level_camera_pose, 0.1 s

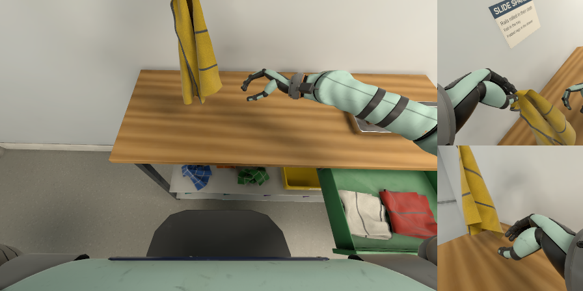R 85 363 368, -81 56 -18, -34 -21 92, 25, tips 13 21 105, 18 58 105, 4 58 105. L -79 112 394, 38 92 11, -35 25 -90, 0, tips 14 -37 103, 19 -46 105, 4 -45 104. Base. Head 0 55. Camera 1355, 0 88 47, 100 0 0
R521591342419556482466479592025t500500500i500500500m500500500 L480528348538592511465525410000t500500500i500500500m500500500 B500500500 E500500

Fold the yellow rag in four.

R521591342419556482466479592024 Lt501485493i497512494m500505497
